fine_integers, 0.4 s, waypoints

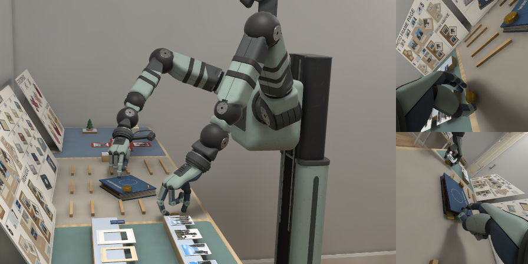R 521 77 16, 7 20 -98, 34 92 21, 0, tips 28 66 79, 24 92 102, 5 34 54, -8 31 49. L 418 431 26, 0 -1 -100, -96 -29 0, 37, tips 12 -15 104, 20 -64 105, 5 -64 105, -9 -34 55. Base. Camera 655 1667 469, -22 -96 -19, -97 22 3
52116,7669,1596,5399,30384,3233,0,2779,6598,7939,2410,9231,10184,461,3353,5384,-845,3141,4943,41757,43093,2559,25190,-18702,101,3672,1245,-1477,10428,1975,-6439,10518,477,-6378,10516,-862,-3400,5530,0,0,0

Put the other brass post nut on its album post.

52025,7349,704,5466,30450,2746,0,2722,6673,7962,2252,8017,10523,460,3354,5374,-842,3143,4933,41681,43158,1218,25231,-18649,130,3660,1230,-1482,10431,1940,-6471,10548,477,-6422,10520,-860,-3400,5540,-1,-11,-1
